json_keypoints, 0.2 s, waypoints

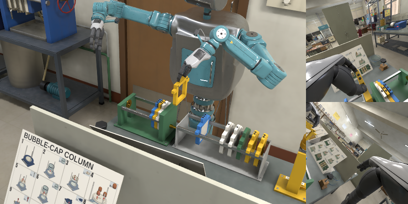R 560 -325 351, 42 23 -88, 77 42 48, 96, tips 15 -12 123, 21 106 124, 4 106 125. L 541 114 325, 8 -41 -91, -100 -4 -7, 24, tips 16 -20 125, 15 -74 125, 6 -45 63. Base. Camera 1632 665 961, -72 -45 -53, -55 84 2
{"right": {"points": [509.6, -352.6, 456.3, 515.2, -349.4, 323.2, 604.5, -300.4, 378.6], "thumb": [15.0, -12.0, 123.1], "index": [21.2, 105.7, 124.2], "middle": [4.0, 106.4, 125.3]}, "left": {"points": [530.8, 163.2, 434.6, 518.5, 113.6, 323.8, 562.6, 115.4, 327.0], "thumb": [15.7, -20.0, 124.7], "index": [14.7, -73.9, 125.5], "middle": [6.5, -44.8, 62.6]}, "base": [0.0, 0.0, 0.000]}

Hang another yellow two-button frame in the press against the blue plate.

{"right": {"points": [509.4, -352.9, 456.4, 515.0, -349.6, 323.3, 604.3, -300.6, 378.9], "index": [21.2, 105.6, 124.3], "middle": [4.0, 106.3, 125.3]}, "left": {"points": [532.8, 110.4, 434.6, 528.1, 60.8, 324.4, 557.6, 61.9, 326.6], "thumb": [16.7, -32.8, 122.6], "index": [16.1, -61.8, 123.5], "middle": [6.4, -44.8, 62.4]}}
